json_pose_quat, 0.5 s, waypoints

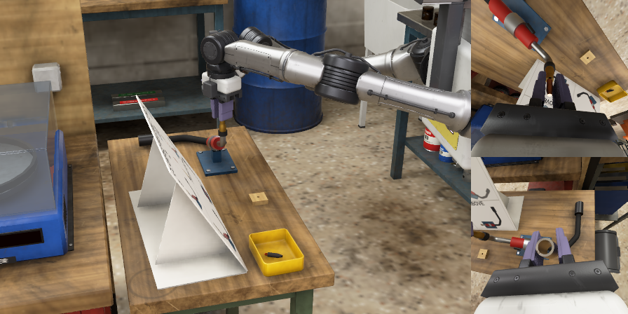R 665 -253 201, 76 31 -56, 38 -93 0, 24. L 645 -56 193, 0 0 -100, -61 79 0, 16. Base. Camera 729 1470 829, -7 -89 -45, -100 8 -1
{"right": {"position": [0.665, -0.253, 0.201], "rotation": [0.091, -0.868, -0.169, -0.458], "gripper": 0.024}, "left": {"position": [0.645, -0.056, 0.193], "rotation": [0.001, 0.322, -0.947, 0.002], "gripper": 0.016}, "base": [0.000, 0.000, 0.000]}

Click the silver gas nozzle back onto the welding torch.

{"right": {"gripper": 0.000}, "left": {"rotation": [0.001, 0.755, -0.656, -0.001]}}
